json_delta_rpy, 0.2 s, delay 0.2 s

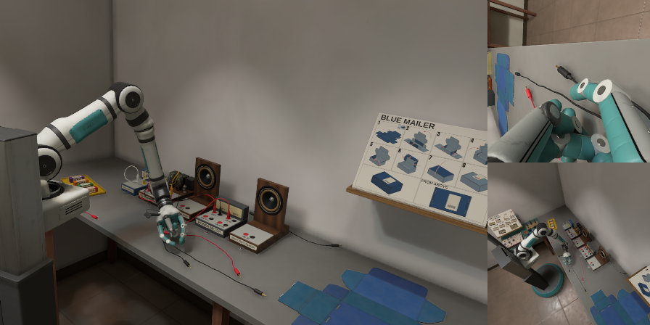R 350 -347 55, -51 -64 -57, 74 0 -67, 27, tips 0 24 109, 16 -5 146, -16 -18 82, -10 13 146, -16 -5 147. Base. Camera -771 -934 787, 91 29 -30, 33 -94 9

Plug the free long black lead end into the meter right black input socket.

{"arm": {"position": {"x": -10.9, "y": -15.7, "z": -7.4}, "rotation": {"roll": -0.3, "pitch": -0.3, "yaw": 0.0}, "grip": 0.18}}
